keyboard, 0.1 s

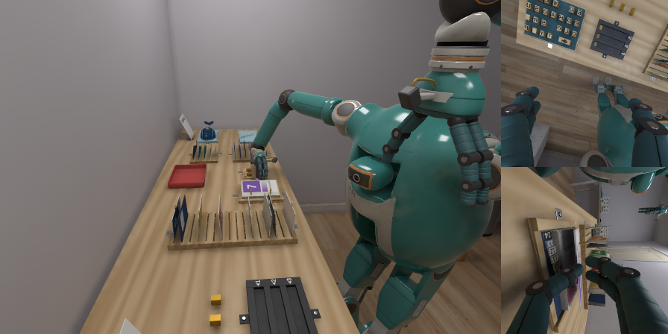R 57 519 1097, 9 21 -97, 3 -98 -21, 2, tips 0 -10 145, 12 9 146, -12 9 146. L 266 174 381, 0 100 0, -34 0 94, 126, tips 0 75 145, 12 -74 147, -12 -74 147. Base. Camera 580, 0 40 92, 100 0 0

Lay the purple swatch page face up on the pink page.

R> r12 s3 i2 q3 j3 z3 thumb 0 -1 0 index 0 1 0 middle 0 2 0
